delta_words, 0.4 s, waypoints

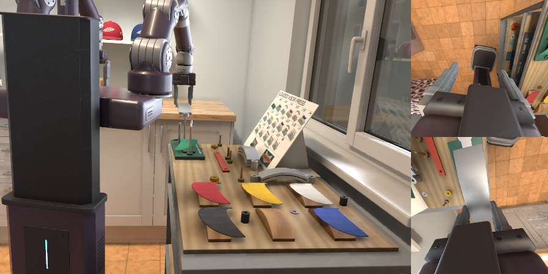R -82 238 1578, 0 100 0, -99 0 -17, 50. L -429 165 1481, 0 100 0, 99 0 -13, 94. Base. Camera 455, 1 24 97, 100 -6 0

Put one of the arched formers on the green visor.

R right 24 down 13 near 9 tipnear 1 close 10 L right 0 tipaway 0 B500500500
